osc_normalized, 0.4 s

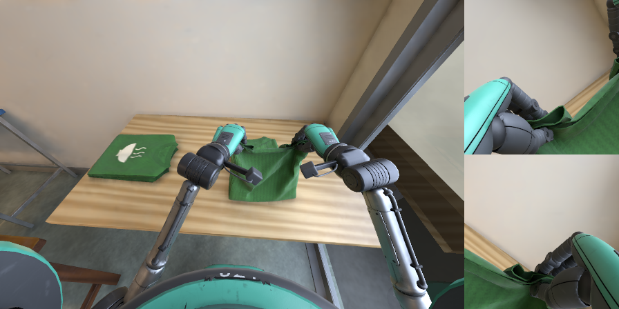R 463 -182 1058, 53 15 -83, 82 13 55, 0, tips 15 39 126, 21 54 126, 2 50 126, -12 47 121, -27 48 109. L 448 -7 1057, 51 -23 -83, -80 23 -55, 0, tips 15 -40 125, 22 -52 126, 4 -51 126, -13 -47 121, -28 -49 110. Base. Head 3 46. Camera 99 5 1401, 67 4 -74, 5 -100 0

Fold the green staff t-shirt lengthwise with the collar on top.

[0.000, 0.000, 0.000, 0.000, 0.000, 0.000, 1.00, 0.000, 0.000, 0.000, 0.000, 0.000, 0.000, 0.000, 0.000, 0.000, 0.000, 0.000, 0.000, 0.000, 0.000, 0.000, 0.000, 0.000, 0.000, 0.000, 0.000, 0.000, 1.00, 0.000, 0.000, 0.000, 0.000, 0.000, 0.000, 0.000, 0.000, 0.000, 0.000, 0.000, 0.000, 0.000, 0.000, 0.000, 0.259, 0.009, 0.001, 0.000, 0.000]
